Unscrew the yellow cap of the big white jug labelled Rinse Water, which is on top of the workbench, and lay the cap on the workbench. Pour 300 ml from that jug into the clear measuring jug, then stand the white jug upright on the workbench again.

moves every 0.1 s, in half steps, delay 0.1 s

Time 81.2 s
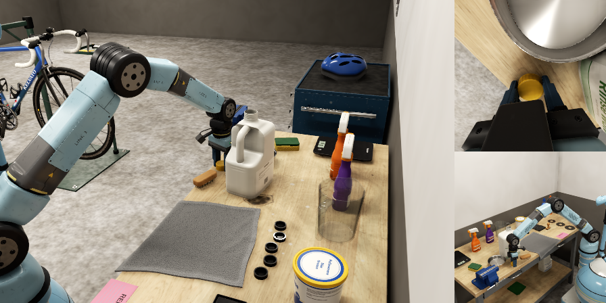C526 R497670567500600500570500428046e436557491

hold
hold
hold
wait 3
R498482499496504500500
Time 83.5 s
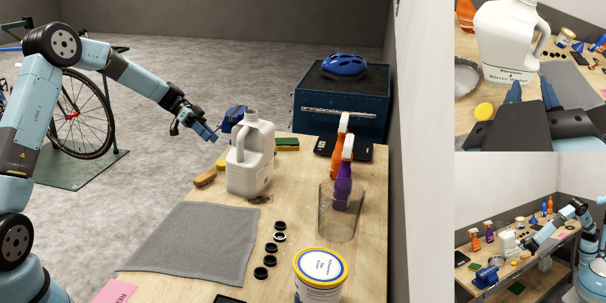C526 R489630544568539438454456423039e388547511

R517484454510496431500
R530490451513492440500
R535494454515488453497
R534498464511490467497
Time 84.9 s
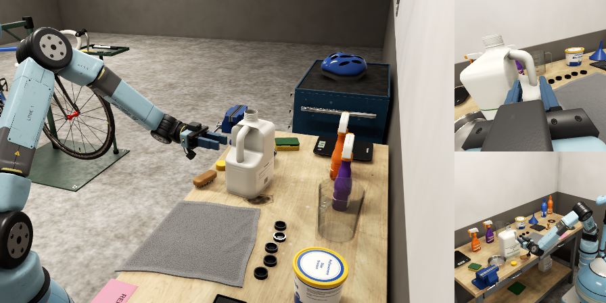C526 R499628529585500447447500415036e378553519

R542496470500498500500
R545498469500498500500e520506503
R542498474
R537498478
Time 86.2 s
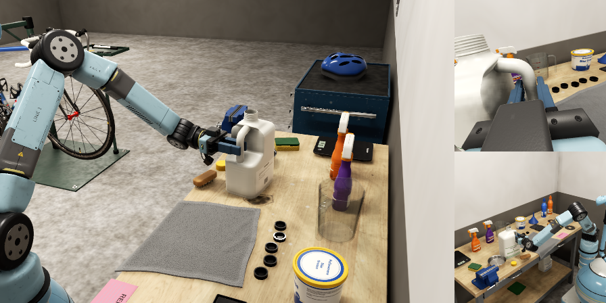C526 R514628519586500448448500414024e386554519

hold
hold
hold
hold
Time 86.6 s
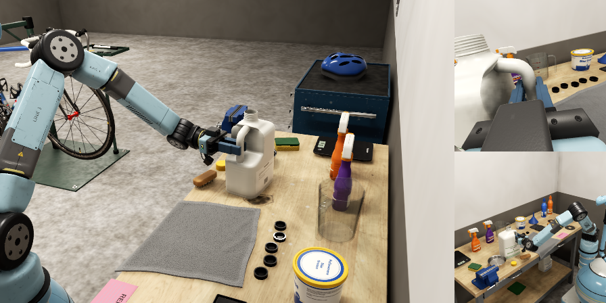C526 R514628519586500448448500414024e386554519

hold
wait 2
R498484499
R498472499
R499458497
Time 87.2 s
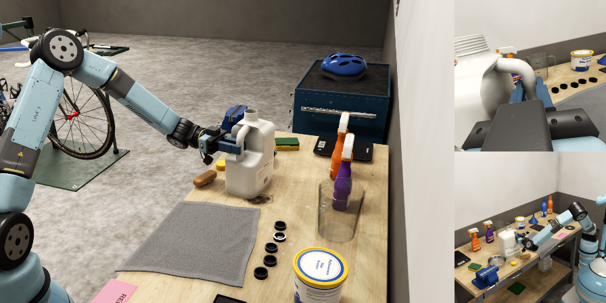C526 R514627519586500448448499414024e386554519

R500448500
R500444500
R499450502
R498458499
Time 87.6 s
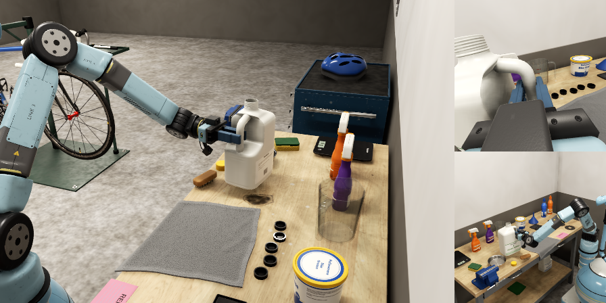C526 R514617519586501448448499414024e384549514

R498468499
R500480500
hold
hold
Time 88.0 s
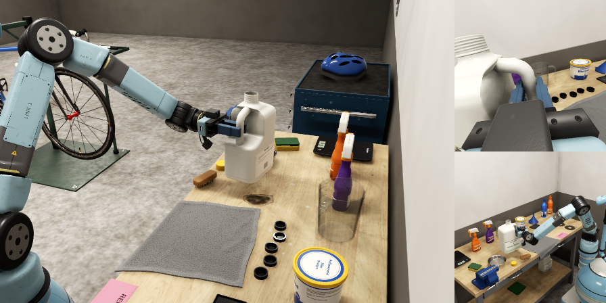C526 R514613519586500448448499414024e384546510

R500496500503500495500
hold
hold
R498482499500500500500
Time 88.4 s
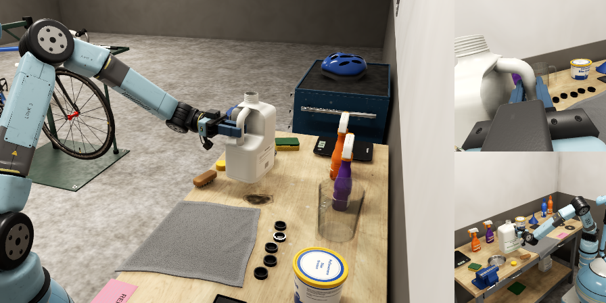C526 R514613519586500448448500414024e384546511

R499470494497500501500
R502458489494500501500
R504450486493500503500
R507444476489500507500
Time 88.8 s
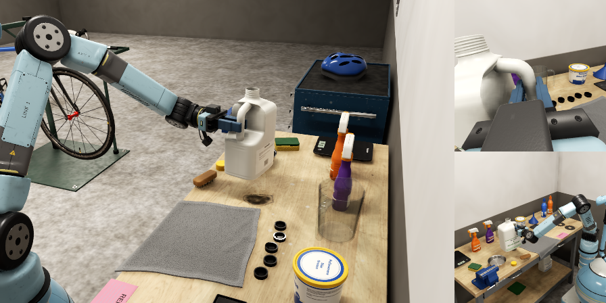C526 R514607518586500448448494415024e383544508

R511446467481502512500
R516454456476504513500
R518460448474504515500
R518466443473504517500e503486476
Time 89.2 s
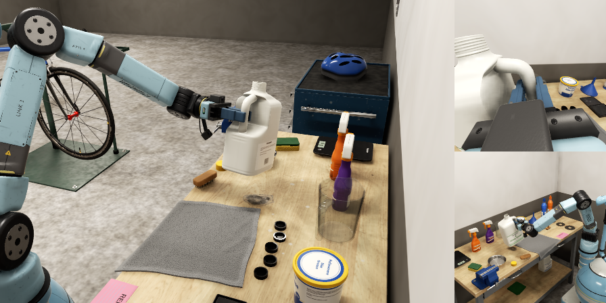C526 R517598510585500447449473418024e383538500

R518468443473504517500
R522472445473504517500
R524474442473504517500
R527478441472502515500
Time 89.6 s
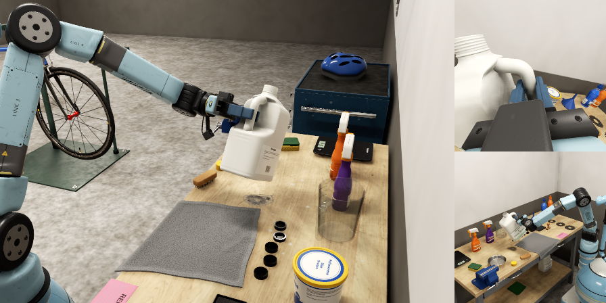C526 R521593499583501444451452427024e385535495

R530480439473502517500
R539484437472502518500
R542486439471502520500
R546490437471502520500
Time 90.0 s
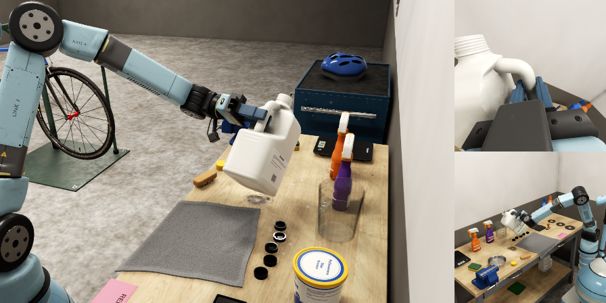C526 R530590484582500442460428443024e389534491

R548494433471502520500
R554496432471502520500e536514506
R556498431471502520500
R557498434470500522500
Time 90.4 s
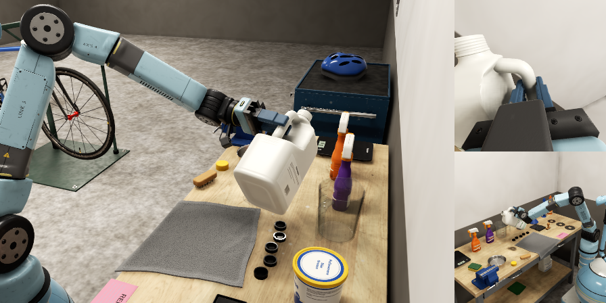C526 R541589470581500441471413461024e396535491

R556500431469500523500
R555498433470502522500
R554498435470502522500
R551498444472500523500
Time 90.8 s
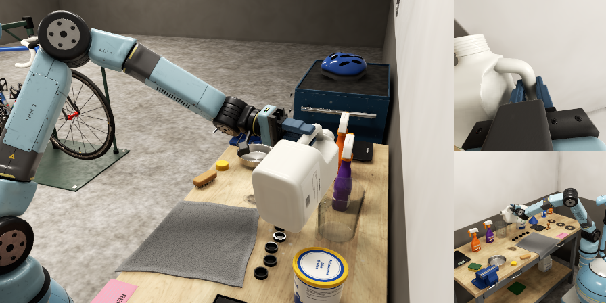C526 R554591456580499440485403481024e406539491

R544500454472500523500e541524506
R538504476470500522500
R530504493470500522500
R522502506473502521500
